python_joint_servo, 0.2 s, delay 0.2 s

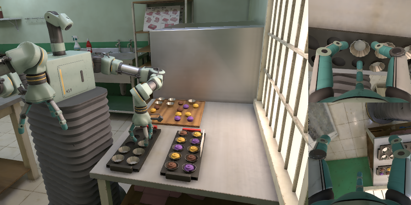R joints 114 69 -87 130 -114 131 128, 331 -322 278, 0 0 -100, 37 93 0, 142, tips 0 -82 147, 71 41 147, -71 41 147. L joints 76 23 -86 104 -139 111 6, 460 65 48, 0 0 -100, 79 -61 0, 64, tips 0 40 147, 34 -20 147, -35 -20 147. Torso joints 339. Base. Camera 1075 -744 623, -52 78 -35, 84 54 -5
right.servo_j([1.986, 1.207, -1.510, 2.263, -1.994, 2.285, 2.226])
right.gripper.move(0.142)
right.move_thumb(0.000, -0.082, 0.147)
right.move_index(0.071, 0.041, 0.147)
right.move_middle(-0.071, 0.041, 0.147)
left.servo_j([1.322, 0.409, -1.509, 1.806, -2.431, 1.932, 0.101])
left.gripper.move(0.064)
left.move_thumb(0.000, 0.040, 0.147)
left.move_index(0.034, -0.020, 0.147)
left.move_middle(-0.035, -0.020, 0.147)
torso.move(0.339)
base.move(0.000, 0.000, 0.000)

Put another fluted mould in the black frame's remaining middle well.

right.servo_j([1.986, 1.205, -1.509, 2.264, -1.993, 2.286, 2.228])
left.servo_j([1.381, 0.603, -1.471, 1.979, -2.376, 1.987, 0.055])
left.gripper.move(0.066)
left.move_thumb(0.000, 0.041, 0.147)
left.move_index(0.035, -0.020, 0.147)
left.move_middle(-0.036, -0.020, 0.147)
